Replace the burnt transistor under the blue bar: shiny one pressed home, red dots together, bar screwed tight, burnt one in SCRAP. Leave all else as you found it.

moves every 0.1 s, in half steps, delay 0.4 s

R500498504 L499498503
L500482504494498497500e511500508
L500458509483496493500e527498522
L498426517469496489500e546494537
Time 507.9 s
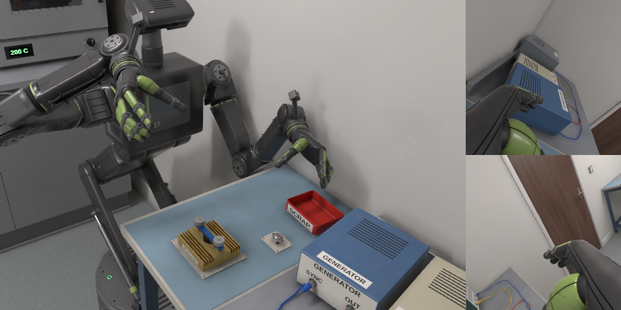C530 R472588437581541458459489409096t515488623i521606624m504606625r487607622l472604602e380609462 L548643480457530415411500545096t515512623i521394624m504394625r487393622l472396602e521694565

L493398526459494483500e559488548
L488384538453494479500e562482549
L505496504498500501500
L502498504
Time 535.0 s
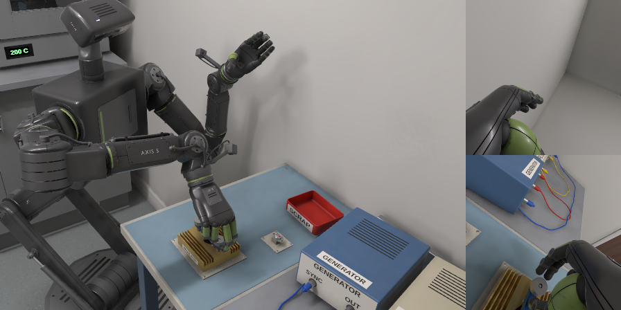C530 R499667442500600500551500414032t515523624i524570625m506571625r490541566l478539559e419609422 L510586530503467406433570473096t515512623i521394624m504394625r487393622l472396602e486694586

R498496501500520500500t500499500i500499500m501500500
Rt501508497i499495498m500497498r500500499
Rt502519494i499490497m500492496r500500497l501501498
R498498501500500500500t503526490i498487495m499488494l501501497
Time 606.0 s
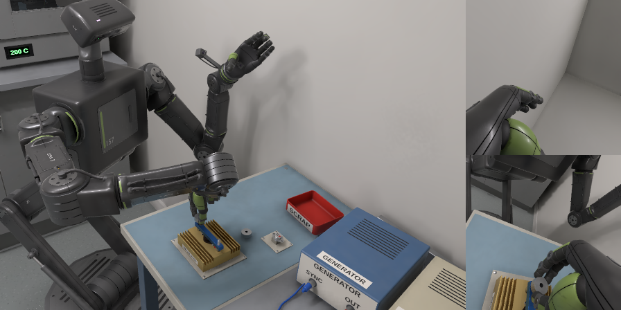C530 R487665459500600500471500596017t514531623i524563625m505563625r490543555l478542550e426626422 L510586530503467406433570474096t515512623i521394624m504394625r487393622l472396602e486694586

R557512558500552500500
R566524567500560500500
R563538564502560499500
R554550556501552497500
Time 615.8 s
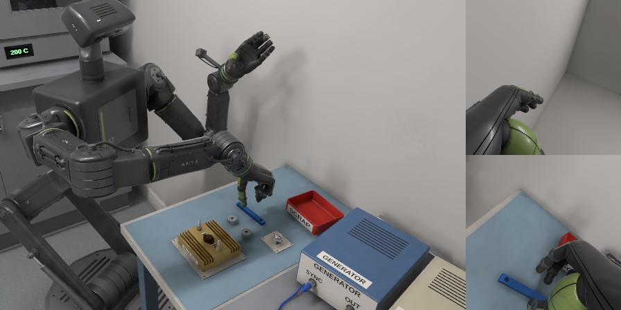C530 R520671486500600500580500560041t515513627i522585628m505552611r490540566l479539559e437617431 L510586531503467406433570473096t515512623i521394624m504394625r487393622l472396602e486694586

Rm500500496
R497496499t500505501i499494501
R490490489498500496500t500511502i500489502
R482484478495500491500t500515500i500487501
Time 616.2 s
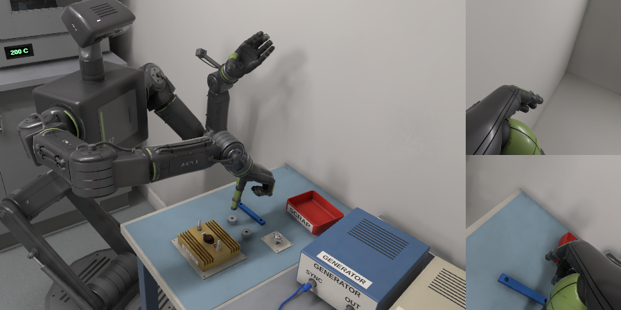C530 R520671486500600500580500560070t515489623i516605624m506543578r490540566l479539559e437617431 L510586531503467406433570473096t515512623i521394624m504394625r487393622l472396602e486694586

R475482473496500488500t500513497i500487495
R474484471496500488500t500510493i500489490
R474482471496500488500t501511486i501487483
R476482472497500490500t501510485i502489487e462488479
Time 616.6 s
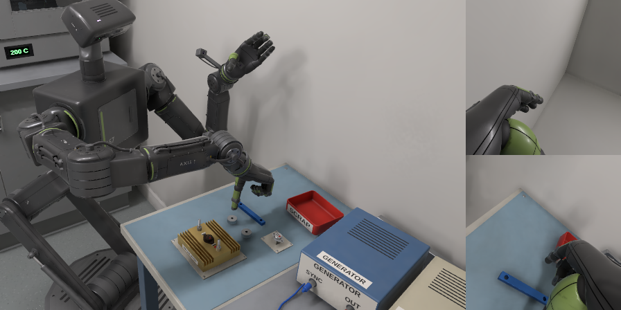C530 R518669484503600498580499560056t515498625i515595626m506543574r490540566l479539559e434616429 L510586531503467406433570473096t515512623i521394624m504394625r487393622l472396602e486694586

R476482472495500491500t501511488i501490492
R474484471494500489500t500507496i499502500
R473488469496500488500t500505498i500498499m500500499r500500499l500500499
R473490469496500488500t501504499i501496499m501500500r500499500l500499500
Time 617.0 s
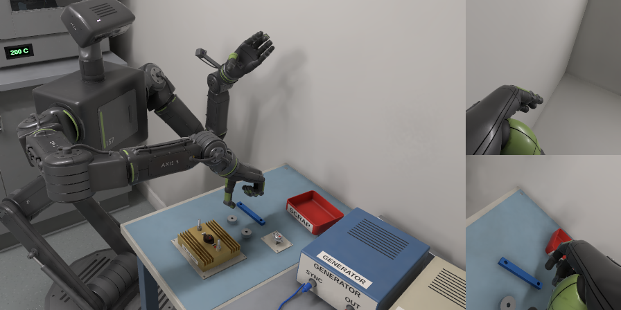C530 R514666479511599496580494560035t516512615i516580612m506543574r490540566l479539559e427616425 L510586531503467406433570474096t515512623i521394624m504394625r487393622l472396602e486694586

R474490468496500493500i500498499m501500500
R474494468496500497500t500502500i500496500m500500501l500500501
R475498470499500503500i500498500m499500500
R475502470499500507500t500501500r500501500
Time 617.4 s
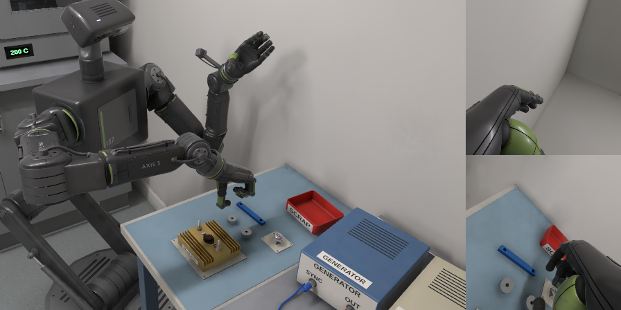C530 R508663471520598493579489560023t516521607i516574608m506543574r490540566l479539559e416615419 L510586530503467406433570474096t515512623i521394624m504394625r487393622l472396602e486694586

R477504469500500509500i501496499r500501499l501500499
R477506469500500509500t500506498i501492497m500500497r500500497l501500497
R477508469500500509500t500501499i500498499m501500500r500500499l500500499
R478510471499500507500t500499500i499503501m500500501r500500501l500500501e481504494
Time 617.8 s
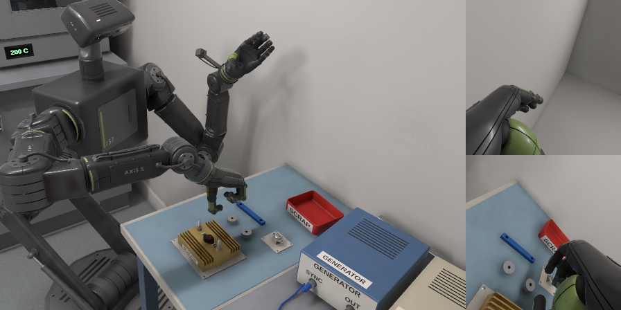C530 R503663464519598491579490560019t517523607i517571608m506543574r490540566l478539560e409617416 L510586530503467406433570474096t515512623i521394624m504394625r487393622l472396602e486694586

R477512469500500509500e482500496
R478512471500500509500
R480514474499500507500t500500501
R484520479499500507500
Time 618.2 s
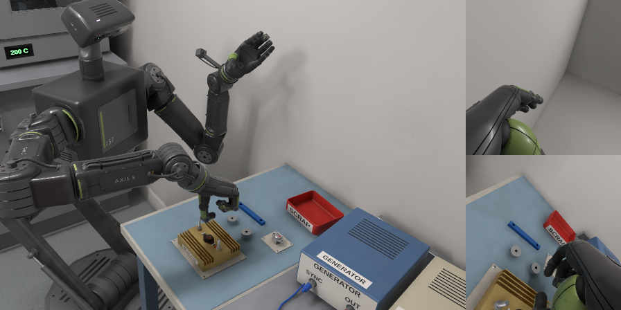C530 R499665458513599492579494560013t517526605i518566606m506543573r490540564l479539558e406618415 L510586530503467406433570474096t515512623i521394624m504394625r487393622l472396602e486694586

R489524488
R495528496
R498528501
R498526501
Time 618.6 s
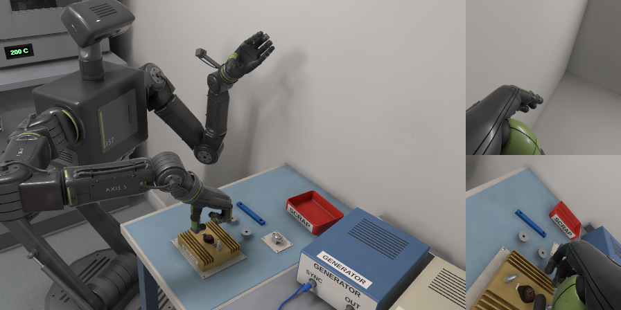C530 R495668452508599492580499561018t517524606i517570608m506543574r490540566l479539560e402619414 L510586530503467406433570474096t515512623i521394624m504394625r487393622l472396602e486694586

R496514502
hold
R499498503
hold
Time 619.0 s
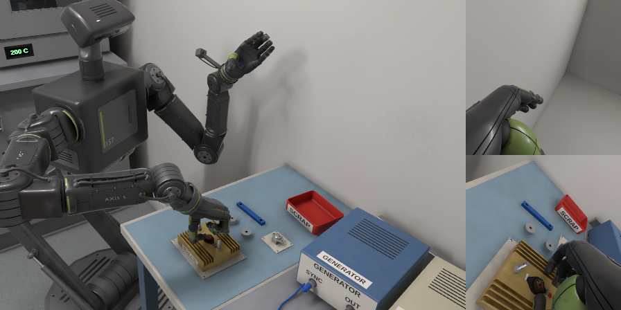C530 R494675450506599492580500560018t517524607i517570608m506543574r490540566l479539560e402622413 L510586530503467406433570474096t515512623i521394624m504394625r487393622l472396602e486694586

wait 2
R501500502
R501504502
R501506502
R501508502
R500508500
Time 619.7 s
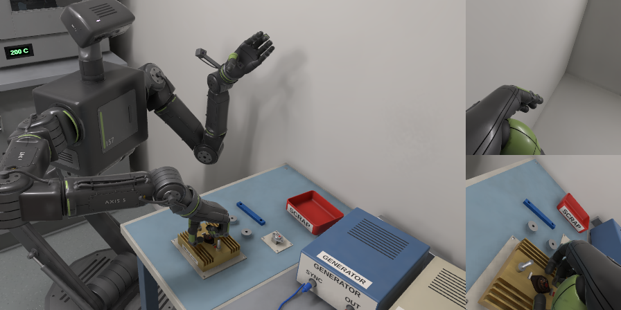C530 R494676450506599492580500560018t517524607i517570608m506543574r490540566l479539560e402623413 L510586530503467406433570474096t515512623i521394624m504394625r487393622l472396602e486694586

R498508501
hold
hold
R497508499t501505500i501496501
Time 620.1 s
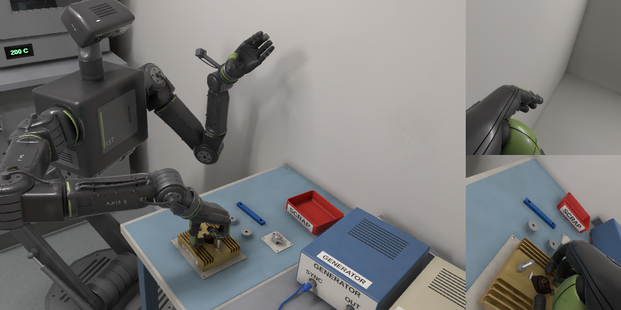C530 R494677450507599492580500560017t517524606i517569607m506543574r490540566l479539560e402623413 L510586530503467406433570474096t515512623i521394624m504394625r487393622l472396602e486694586

hold
R497510499i500496501
Rt500500501i500496501
Rt500498500i500496501
R498508501
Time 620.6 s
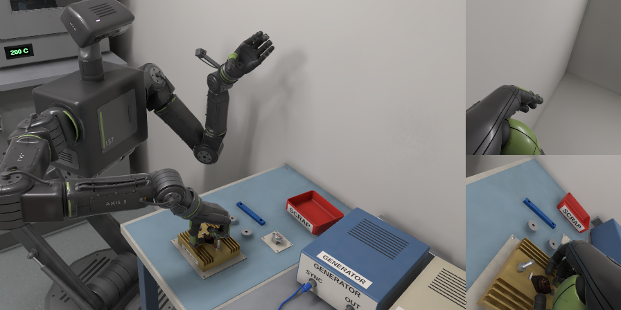C530 R494677450507599492580500560013t517527606i518567607m506543574r490540566l479539560e402623413 L510586530503467406433570474096t515512623i521394624m504394625r487393622l472396602e486694586

Ri500496501
R496510500
Ri500497502
R495510498i500496501
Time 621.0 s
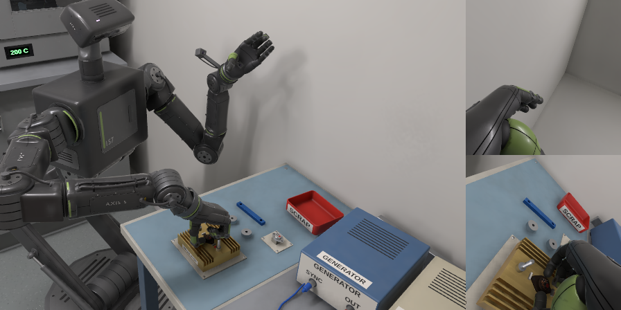C530 R495677450507599492580499560012t517526606i518563606m506543574r490540566l479539560e402623413 L510586531503467406433570473096t515512623i521394624m504394625r487393622l472396602e486694586

hold
Rt500504499i500497499
Rt501515495i502488494m500500497r500500497l500500498
Rt502525489i504480487l501500497
Rt503526487i505476484m500500497r500500497
Rt503526486i506474483m500500497r500500497l501501497
Rt503526485m500500497r500500497
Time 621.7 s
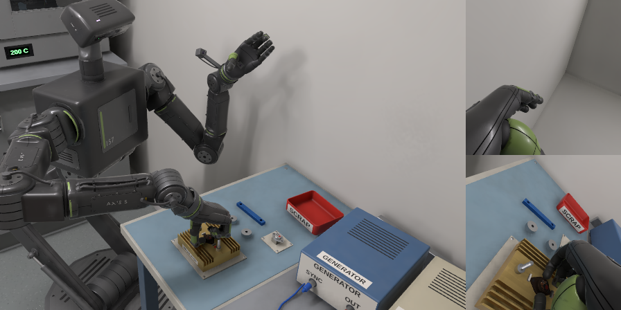C530 R495677451507599492580499560012t517525606i518561607m506543574r490540566l479539560e402623413 L510586531503467406433570473096t515512623i521394624m504394625r487393622l472396602e486694586

R496510500m500500497l500500498
Rm500500497r500500497l500500498
hold
R498510501m500500497r500501497l500501498
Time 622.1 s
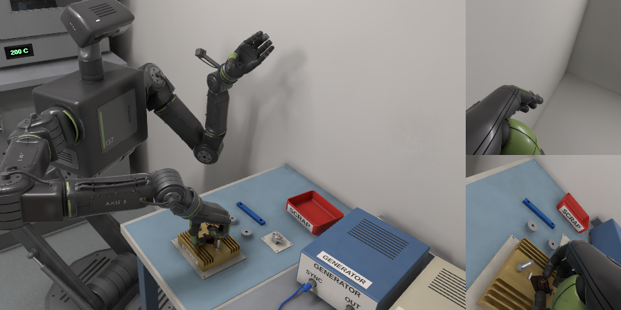C530 R494677450507599492580499560010t517528607i518563608m506543570r490540562l479540556e402623413 L510586531503467406433570474096t515512623i521394624m504394625r487393622l472396602e486694586

hold
Rm500500497r500501498l500501498
hold
hold
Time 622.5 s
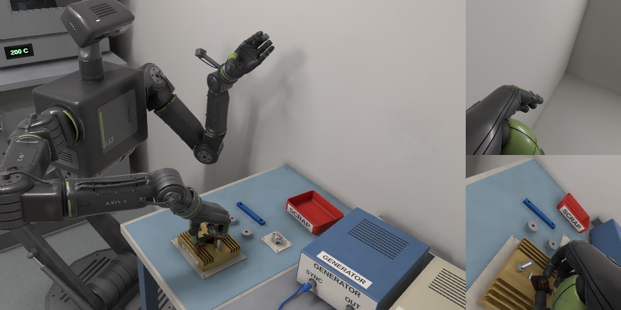C530 R494677450507599492580500561010t517528607i518563608m506543566r490540559l479540553e402623413 L510586531503467406433570474096t515512623i521394624m504394625r487393622l472396602e486694586

R500504500m500501499r499501499l500501499
R498506501
hold
Ri506473481r500502499
R498504501
hold
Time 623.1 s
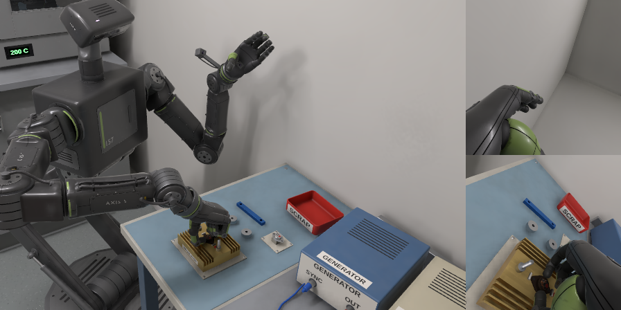C530 R494677450506599492579500561010t517528608i518563608m506544563r490541557l478542551e402623413 L510586530503467406433570474096t515512623i521394624m504394625r487393622l472396602e486694586

R498502501
R498500501
hold
R498498501
hold
R498496501
R498494501
hold
R498492501
hold
R498490501
hold
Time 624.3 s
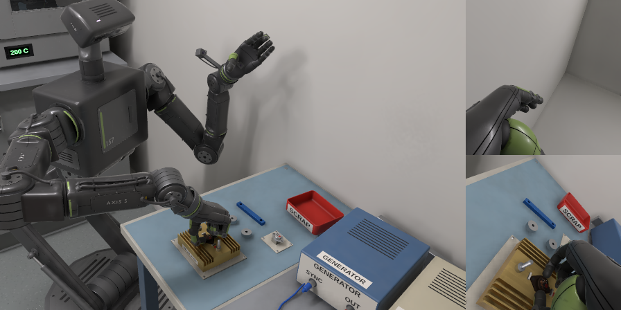C530 R494677450506599492580500561010t517529608i518563609m506544563r490543556l478542551e402623413 L510586530503467406433570474096t515512623i521394624m504394625r487393622l472396602e486694586

R498488501
R498486501
hold
R498484501
hold
R498484501t502525482m500501500
R498482501
hold
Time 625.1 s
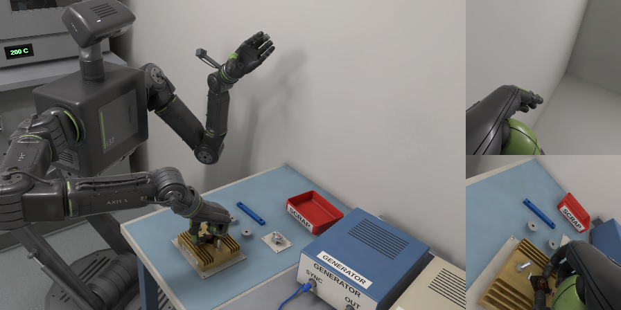C530 R494676450506599492580501561010t517529609i518563609m506544563r490543556l478542551e402623413 L510586530503467406433570474096t515512623i521394624m504394625r487393622l472396602e486694586

R499480503
hold
R499480503i506472478
R499480503
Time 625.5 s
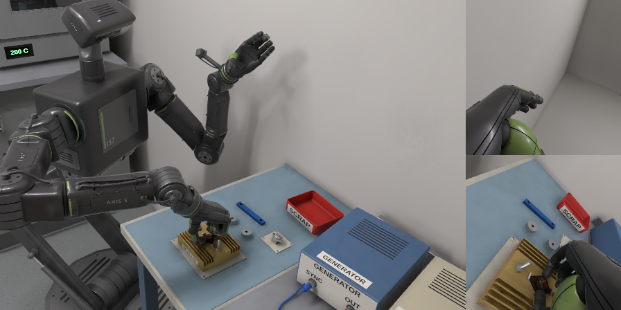C530 R494676450506599492580501561010t518529609i518563610m506545563r490543556l478542551e402623413 L510586530503467406433570474096t515512623i521394624m504394625r487393622l472396602e486694586

R499480503
R499482503
R498496501
hold
